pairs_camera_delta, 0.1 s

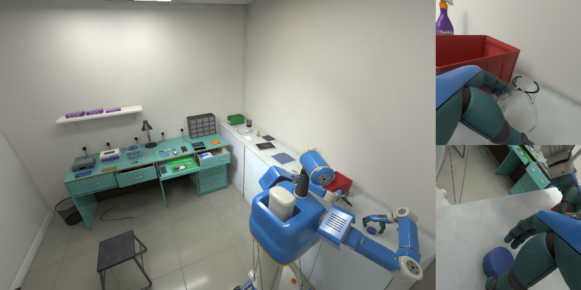R 1012 549 1240, 4 88 47, -68 -32 66, 62, tips 15 8 125, 21 85 126, 4 85 125. L 968 408 1410, 83 55 11, -21 47 -86, 89, tips 15 4 125, 21 -99 126, 4 -100 126. Base. Camera 2043, -4 -88 -47

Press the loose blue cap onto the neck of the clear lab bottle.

R: position x=-1 y=+9 z=+6 rotation rx=+0.0 ry=+0.0 rz=+0.0 grip=+1 thumb thumb_x=+0 thumb_y=-1 thumb_z=+0 index index_x=+0 index_y=+0 index_z=+0 middle middle_x=+0 middle_y=+0 middle_z=+0 | L: position x=+5 y=+15 z=+7 rotation rx=-0.1 ry=+0.0 rz=+0.0 grip=+5 thumb thumb_x=+0 thumb_y=+4 thumb_z=-1 index index_x=+0 index_y=-2 index_z=-1 middle middle_x=+0 middle_y=-1 middle_z=+0 | base forward=+0 left=+0 turn_left=+0.0
